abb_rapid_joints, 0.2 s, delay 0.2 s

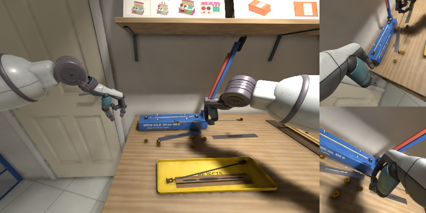R joints 135 47 -94 111 61 -68 62, 797 -116 123, 8 0 -100, 98 16 7, 0, tips 24 48 133, 27 68 136, 9 55 81. L joints -23 102 72 121 91 -63 19, 654 337 180, 0 0 -100, -91 43 0, 14, tips 21 -34 153, 23 -83 154, 8 -54 93. Torso joints 289. Base. Head 14 26. Camera 264 22 450, 87 22 -44, 24 -97 0
T_ROB_R: MoveAbsJ [135.2,47.1,-94.2,111.4,61.1,-68.2,61.8], vmax, fine, tool0;
T_ROB_R: g_MoveTo 0.0;
T_ROB_R: Set_thumb [23.9,47.9,133.1];
T_ROB_R: Set_index [27.4,67.9,135.6];
T_ROB_R: Set_middle [8.5,55.2,81.2];
T_ROB_L: MoveAbsJ [-22.7,101.5,72.0,120.9,90.5,-62.6,19.2], vmax, fine, tool0;
T_ROB_L: g_MoveTo 13.9;
T_ROB_L: Set_thumb [21.3,-34.2,153.2];
T_ROB_L: Set_index [23.2,-82.8,154.4];
T_ROB_L: Set_middle [8.4,-54.2,92.7];
Set_torso [288.8];
Set_base [0.0,0.0,0.0];
Set_head [13.9,25.9];

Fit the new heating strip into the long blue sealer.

T_ROB_R: MoveAbsJ [135.8,36.5,-94.3,110.5,59.3,-72.8,70.7], vmax, fine, tool0;
T_ROB_R: Set_thumb [24.1,50.2,131.8];
T_ROB_R: Set_index [27.6,65.0,134.3];
T_ROB_R: Set_middle [8.5,54.8,81.5];
T_ROB_L: MoveAbsJ [-22.5,101.4,72.2,121.0,90.8,-62.8,19.2], vmax, fine, tool0;
T_ROB_L: Set_thumb [21.5,-34.5,153.2];
T_ROB_L: Set_index [23.1,-82.6,154.3];
T_ROB_L: Set_middle [8.3,-54.3,92.9];
Set_torso [286.7];
Set_base [0.1,-0.1,0.0];
